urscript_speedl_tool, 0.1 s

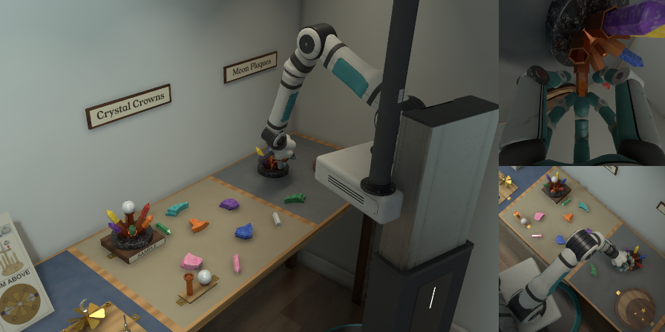R 168 883 1770, 30 66 69, 35 -75 56, 34, tips 0 -41 147, 38 -12 147, 9 10 145, 12 -17 103, -12 -6 145. Camera 1776, 0 47 88, 100 -1 0

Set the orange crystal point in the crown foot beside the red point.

speedl(in_tool([0.014, -0.018, 0.009, 0.00, 0.00, 0.00]), a=5)
rq_move(224)
set_thumb([0.000, 0.000, 0.000])
set_index([0.000, 0.000, 0.000])
set_middle([0.000, 0.000, 0.000])
set_ring([0.000, 0.000, 0.000])
set_little([0.000, 0.000, 0.000])
